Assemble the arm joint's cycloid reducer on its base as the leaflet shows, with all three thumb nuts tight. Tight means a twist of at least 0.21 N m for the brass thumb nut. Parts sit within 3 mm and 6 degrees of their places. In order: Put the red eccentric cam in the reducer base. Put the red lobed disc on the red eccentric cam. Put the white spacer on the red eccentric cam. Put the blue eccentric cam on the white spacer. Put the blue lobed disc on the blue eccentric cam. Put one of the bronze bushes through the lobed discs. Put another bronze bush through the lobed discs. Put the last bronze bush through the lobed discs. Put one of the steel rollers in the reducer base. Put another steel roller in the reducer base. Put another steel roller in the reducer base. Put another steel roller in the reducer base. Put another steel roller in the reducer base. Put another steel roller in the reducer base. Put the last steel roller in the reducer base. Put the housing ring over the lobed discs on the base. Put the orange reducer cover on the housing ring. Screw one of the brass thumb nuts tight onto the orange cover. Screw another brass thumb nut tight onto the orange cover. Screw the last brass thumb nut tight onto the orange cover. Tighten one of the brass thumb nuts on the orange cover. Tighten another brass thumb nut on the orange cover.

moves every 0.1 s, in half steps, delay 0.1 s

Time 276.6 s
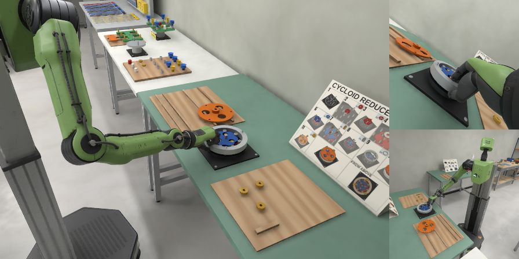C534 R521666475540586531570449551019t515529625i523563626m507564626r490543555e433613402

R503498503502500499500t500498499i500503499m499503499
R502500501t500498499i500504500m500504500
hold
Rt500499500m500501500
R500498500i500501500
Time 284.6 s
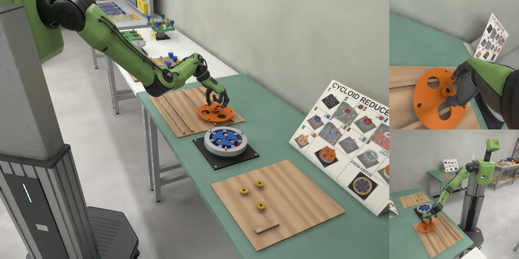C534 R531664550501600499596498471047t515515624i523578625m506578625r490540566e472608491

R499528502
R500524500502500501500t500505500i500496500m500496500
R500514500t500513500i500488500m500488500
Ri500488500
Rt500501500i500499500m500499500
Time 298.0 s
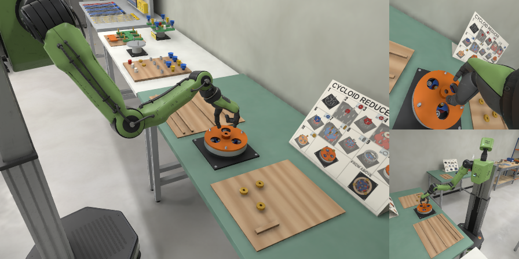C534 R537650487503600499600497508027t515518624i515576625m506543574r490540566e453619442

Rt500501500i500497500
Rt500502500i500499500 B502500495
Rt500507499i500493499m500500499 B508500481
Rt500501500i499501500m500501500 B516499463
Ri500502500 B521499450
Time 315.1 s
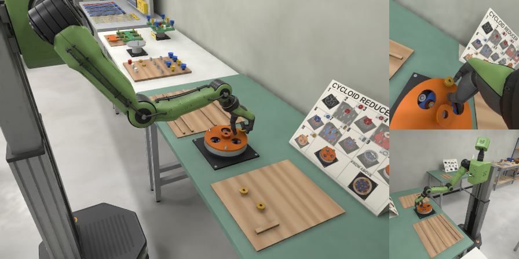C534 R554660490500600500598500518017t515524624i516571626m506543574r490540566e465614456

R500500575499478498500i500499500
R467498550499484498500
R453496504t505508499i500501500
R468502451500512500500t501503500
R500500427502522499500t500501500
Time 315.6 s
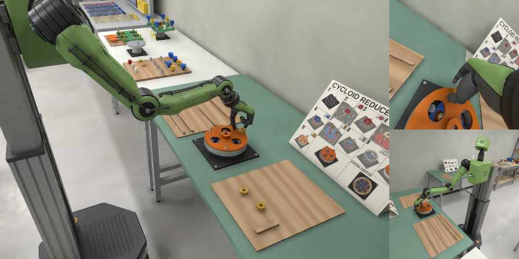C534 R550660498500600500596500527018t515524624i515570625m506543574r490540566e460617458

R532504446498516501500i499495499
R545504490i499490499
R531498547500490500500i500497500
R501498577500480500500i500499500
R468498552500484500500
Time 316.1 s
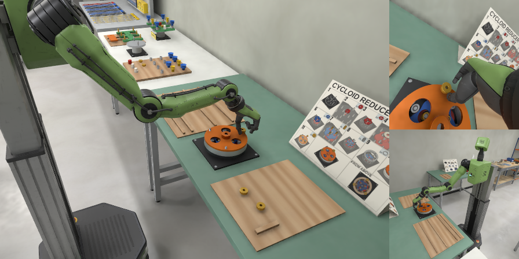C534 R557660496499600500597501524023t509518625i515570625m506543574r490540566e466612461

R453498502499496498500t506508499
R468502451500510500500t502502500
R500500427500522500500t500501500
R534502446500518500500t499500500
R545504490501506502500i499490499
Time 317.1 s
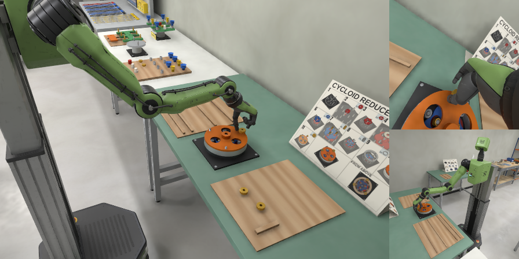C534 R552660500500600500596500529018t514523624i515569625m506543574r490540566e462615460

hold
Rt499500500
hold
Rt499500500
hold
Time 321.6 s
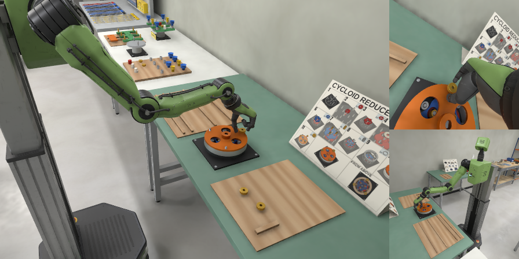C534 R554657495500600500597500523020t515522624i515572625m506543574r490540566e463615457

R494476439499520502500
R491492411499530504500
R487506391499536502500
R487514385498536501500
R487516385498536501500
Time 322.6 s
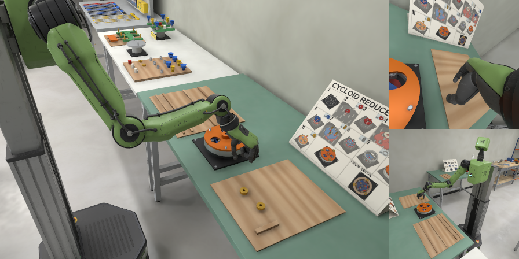C534 R548660442499600498593501464023t515520624i515574625m506543574r490540566e455616422

R490524405497530497500
R491522430497520497500
R495520456499512498500
R497512478
hold
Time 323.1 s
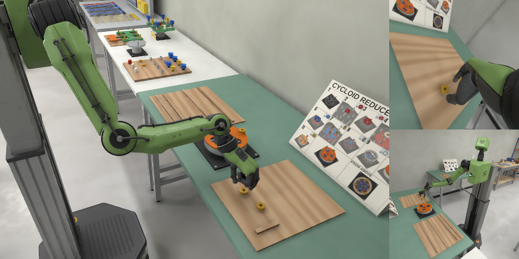C534 R545666422501600497584498445023t515520624i515574625m506543574r490540566e453614414

hold
hold
hold
R504506507500498500500
R509516514502496501500
R509522514502494501500
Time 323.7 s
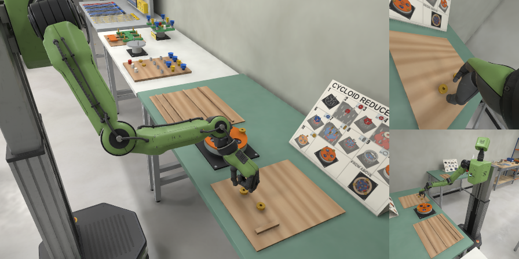C534 R546667423501600497584498446023t515520624i515574625m506543574r490540566e454614415

R508526512502496501500
R504526507504498499500
R501522504502498499500t500504500i500496500
R498514501t500505500i500495500
Rt500505500
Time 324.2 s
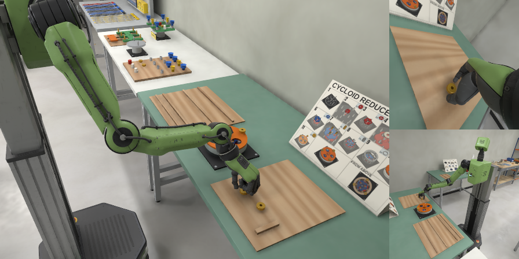C534 R547673425500600500586500449021t515522624i515572625m506543574r490540566e454615418

Rt500504500i500495500
Rt500504500i500495500
Ri500495500
Rt500504500i500497500
Rt500503499i500496499
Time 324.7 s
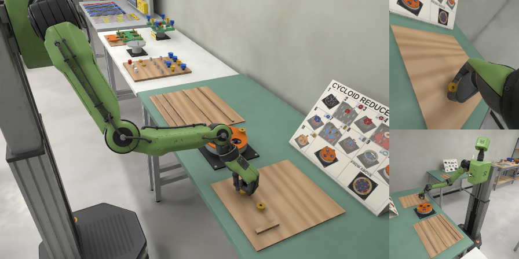C534 R547674425500600500586500449013t515527624i515567626m506543574r490540566e454615418

Rt500509497i501490497m500500498r500500497
Rt501515496i502484495m500500497
Rt501516495i502484495m500500497r500500497
Rt502516495i503484495m500500497r500500497
R501498502m500500497r500500497
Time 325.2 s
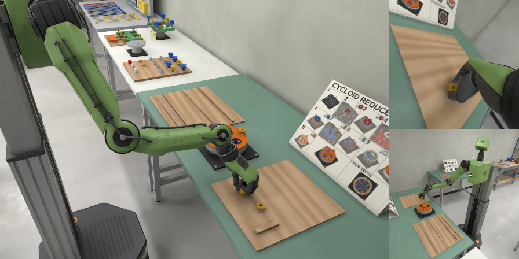C534 R547674425500600500586500449010t515529624i515565625m506543570r490541563e454615418

R501484502t501516496m500500497r500500497
R499466502498502499500m500500497r500500497
R498454507498500499500
R493448519496496499500m500500497r500501497
R484444549496484501500
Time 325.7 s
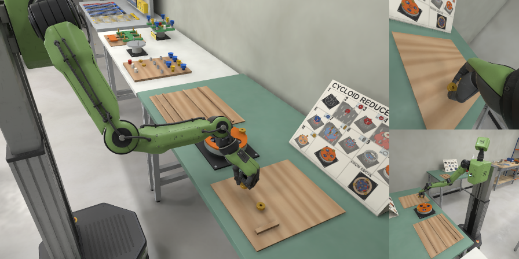C534 R547664427501600498587498450010t515529624i516565625m506543566r490541558e454615416

R472446580495472504500
R465454599497464505500t502516495m500501498r500501499
R461464606499460504500
R461472610499458504500
R461478612501458504500
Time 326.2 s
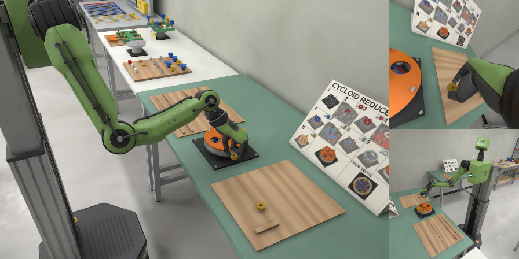C534 R537653452499600495598500481011t515529624i516565625m506544563r490542556e450620425

R460484615502458501500
R458490615504456501500
R458496615504458501500
R460502615506460500500
R462512608506462500500
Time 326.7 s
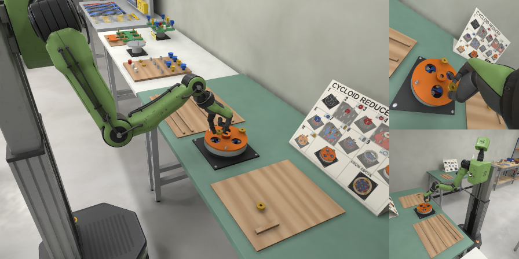C534 R527650483500600498598500521011t515529624i516565625m506544563r490542556e443626444

R466522594504466499500
R476530564502478499500
R486532536502490501500
R494520514502496501500
hold
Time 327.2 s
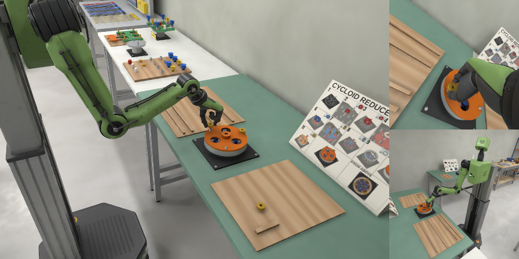C534 R521657498500600500592500539011t515529624i516565625m506544563r490542556e437627454

hold
hold
hold
R500500500
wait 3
R499504498498498501500t503516495m500501499r500501499
R501508496
R501510498
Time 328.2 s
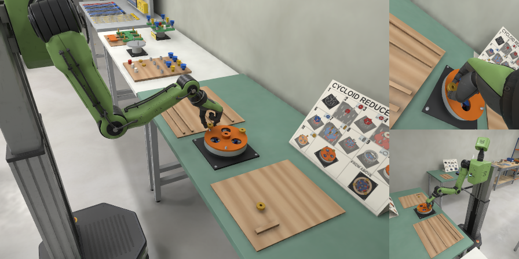C534 R521658498500600499592500539011t516529624i516565625m506545563r490543556e437627454

R499512498
hold
hold
hold
hold
hold
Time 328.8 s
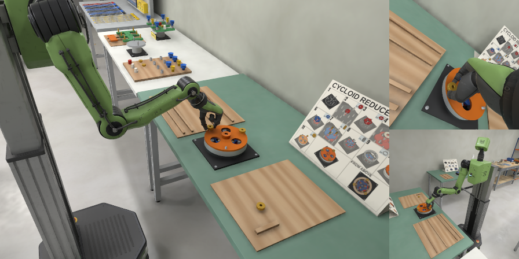C534 R521659497500600499592500539012t516529624i515567625m506545562r490543555e437628454

Rt500508498i500491498
Rt500499500i500499500
Rt500498500i500501500
Rt500497500i501502500
R500502500
Ri500501500
R510498493500504500500
R527496479502512499500
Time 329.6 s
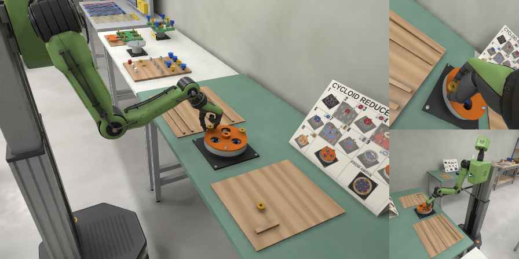C534 R522659497500600499592500538016t516526624i516569626m506545562r490543555e437627453

R523496499502506499500t500499500m500499503r500499503
R498498549502486499500
R472496559500478500500r500499502
R453496525t506507500
R462500472500504500500t503505500m500500501r500500501
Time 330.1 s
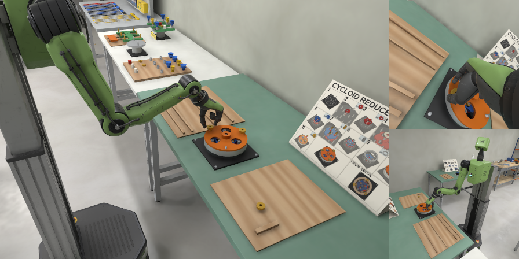C534 R519659502500600500590500544018t516524624i516569625m506544565r490542558e435628457

R493500431500520500500t500501500m500499505r500499504
R527500437500522500500m500500506r500499505
R548504473501514502500t499499500i499489499m500500505r500499504
R538500528500498500500t499499500i500493499r500499503
R505500572500478500500i499499499m500500502r500499502
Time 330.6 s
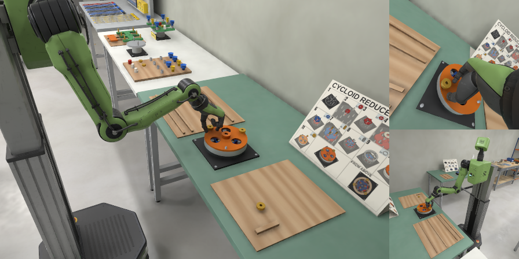C534 R525659495500600500594500535017t516524624i516569626m506544571r490541563e439627453

R472500565500476500500i499501500m500500502r500499502
R453498519t506507500
R462500466500504500500m500500501r500500501
R493500431500520500500m500500501
R526500442500522500500
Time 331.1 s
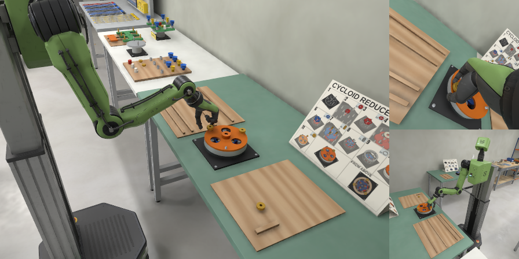C534 R518658496501600500592499538022t515524624i516580627m506544573r490540565e434629452

R547504475499514502500i500488499
R539500526500498500500
R507498569500478500500i500498500
R471498563500476500500t500499500
R452498521501488498500t506507500i500501500
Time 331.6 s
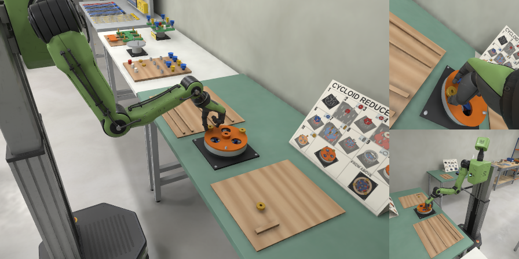C534 R522659502500600500590500543021t514520625i515569626m506544574r490540565e438627458

R463502468500504500500
R493500431500522500500t500501500
R527500439500524500500
R547504475i499489499
R539500526500496500500i500493499
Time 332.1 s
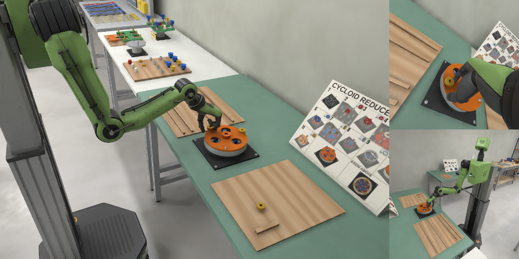C534 R523659493500600500594500533018t515524625i515571626m506544574r490540565e437628450

R507500569500480500500i500498500
R471500563500476500500
R452498521i499501500
R463500468500504500500t503505499
R494500433500520500500t501502500
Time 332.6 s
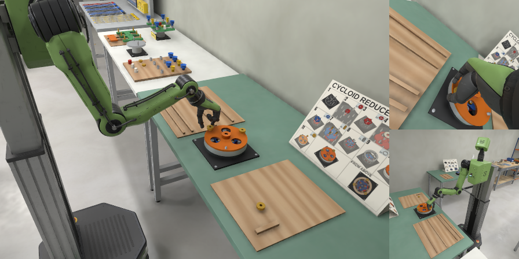C534 R517659500500600500590500543018t515523625i515570626m506544574r490540565e434628455

R525500440500524500500
R546504473i500489499
R539500526500498500500t500499500
R507498569500480500500i500498500
R472500565500476500500
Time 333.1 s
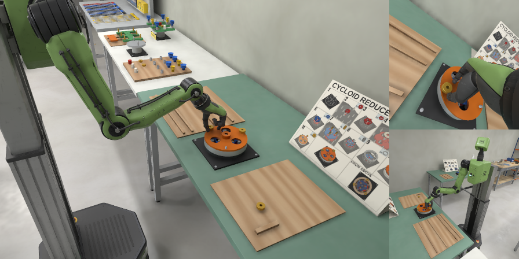C534 R524659499499600500592501539023t510518625i515569626m506544574r490540565e439627455

R452498521t506507500i500501500
R463500468500504500500t502505499
R493500431500520500500t500502500
R527500439500522500500
R547504475501514502500t500499500i499489499
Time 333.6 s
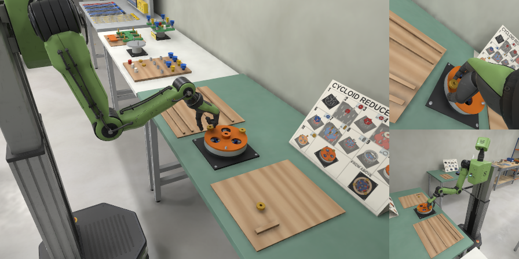C534 R520659493500600500594500535020t515524625i515575626m506544574r490540565e435628450

R539500526500498500500i500493499
R505500570500478500500i500498500
R472500565500476500500
R452498521t506507500
R457500488500496500500
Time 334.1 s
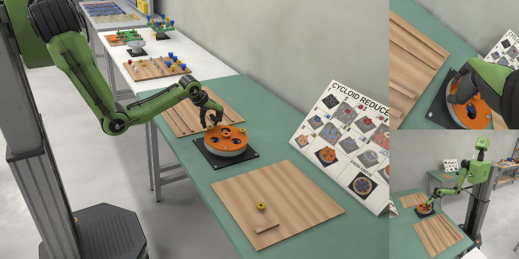C534 R519659503500600500590500544019t515523625i515569626m506544574r490540565e435628457

R478500488t500501500
hold
hold
hold
hold
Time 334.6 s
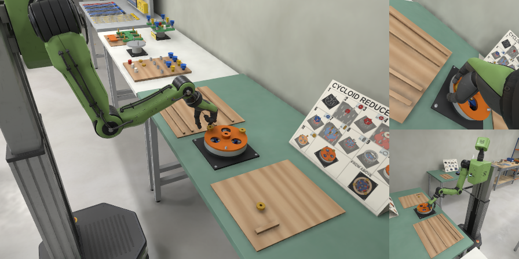C534 R516659501500600500589500545018t515524625i515569626m506544574r490540565e433628456

R510498459500514500500
R524500430500526500500
R542502452500520500500
R547502496500506500500i499490498
R523498547500488500500
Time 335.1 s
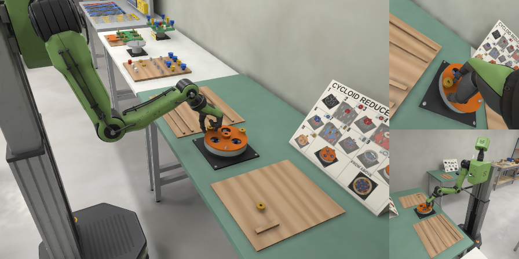C534 R524659493500600500594500533018t515524625i515570626m506544574r490540566e439627451

R488500575500476500500i499500500
R460498546500482500500
R455498495t505508499i500501500
R477502446500512500500t501503500
R511502426502524499500t500501500
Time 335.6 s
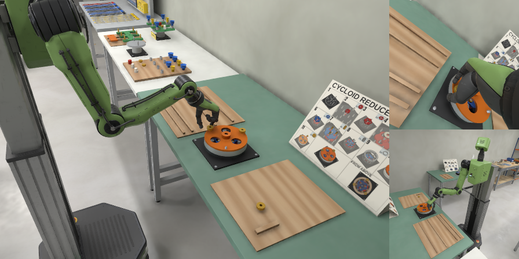C534 R518659499500600500591500541020t515524624i516575626m506544574r490540565e433628454

R538502453500520500500
R546502500501506502500i500489499
R524498549500488500500i500497500
R488500575500474500500i500499500
R462498545500480500500t504502500i500501500
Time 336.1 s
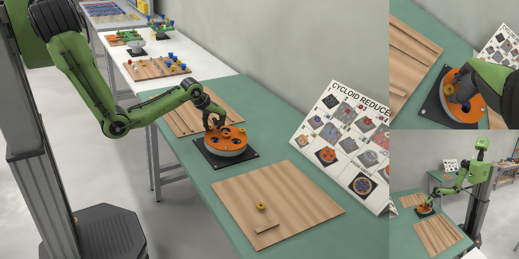C534 R523660501500600500591500542023t510518625i515569625m506544574r490540566e438627457

R455498495500496500500t506507499
R477502446500514500500t502502500
R511500428500524500500
R538502455500518500500t499500500
R547502498i499489499
